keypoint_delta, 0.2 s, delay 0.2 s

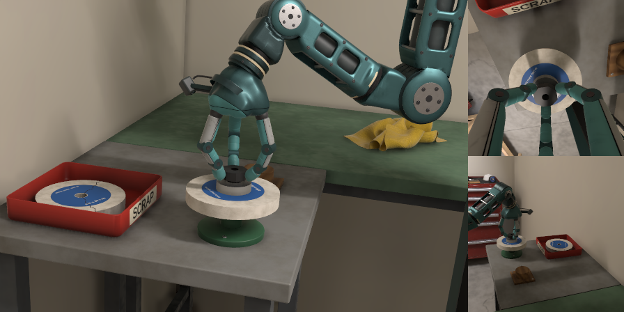R 20 323 932, 0 100 0, 83 0 56, 37, tips 0 -27 153, 23 14 153, -23 13 152. Base. Camera 434, 2 31 95, 100 -6 0

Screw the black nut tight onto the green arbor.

R501500499513500513484501488t500526486i468481478m532482478 B500500500
